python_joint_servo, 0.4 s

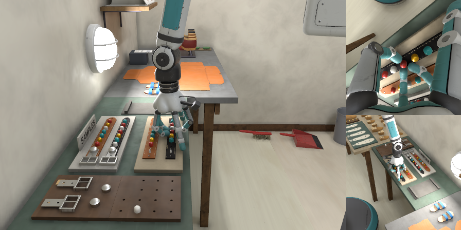R joints -6 67 100 -3 16 -15, 512 48 6, -5 -2 -100, 91 41 -6, 20, tips 0 -18 132, 105 -34 136, 10 15 132, -10 15 132, -104 -34 136. Torso joints 867. Base. Camera 134 798 437, 41 -82 -40, -90 -44 -1
arm.servo_j([-0.113, 1.174, 1.748, -0.054, 0.271, -0.263])
arm.gripper.move(0.020)
arm.move_thumb(0.000, -0.018, 0.132)
arm.move_index(0.105, -0.034, 0.136)
arm.move_middle(0.010, 0.015, 0.132)
arm.move_ring(-0.010, 0.015, 0.132)
arm.move_little(-0.104, -0.034, 0.136)
torso.move(0.867)
base.move(0.000, 0.000, 0.000)

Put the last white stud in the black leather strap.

arm.servo_j([-0.111, 1.134, 1.791, -0.030, 0.247, -0.289])
arm.move_thumb(0.000, -0.017, 0.132)
arm.move_index(0.109, -0.036, 0.132)
arm.move_little(-0.109, -0.035, 0.132)
